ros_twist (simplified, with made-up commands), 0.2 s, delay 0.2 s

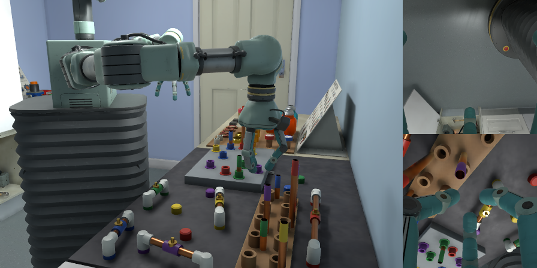R 469 -531 172, 0 1 -100, -96 29 0, 27, tips 0 -22 146, 18 11 146, -18 11 146. L 334 302 217, 0 0 -100, 0 -100 0, 142, tips 0 82 147, 71 -41 147, -71 -41 147. Base. Camera 233 -1267 441, 14 96 -25, 99 -14 0

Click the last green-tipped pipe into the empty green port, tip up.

right_twist: {linear: {x: -0.009, y: -0.082, z: -0.139}, angular: {x: 0.00, y: 0.01, z: 0.01}}
right_gripper: {position: 0.027}
right_thumb: {thumb_x: 0.000, thumb_y: 0.000, thumb_z: 0.000}
right_index: {index_x: 0.000, index_y: 0.000, index_z: 0.000}
right_middle: {middle_x: 0.000, middle_y: 0.000, middle_z: 0.000}
left_twist: {linear: {x: 0.000, y: 0.000, z: 0.000}, angular: {x: 0.00, y: 0.00, z: 0.00}}
left_gripper: {position: 0.142}
left_thumb: {thumb_x: 0.000, thumb_y: 0.000, thumb_z: 0.000}
left_index: {index_x: 0.000, index_y: 0.000, index_z: 0.000}
left_middle: {middle_x: 0.000, middle_y: 0.000, middle_z: 0.000}
cmd_vel: {linear: {x: 0.000, y: 0.000}, angular: {z: 0.00}}
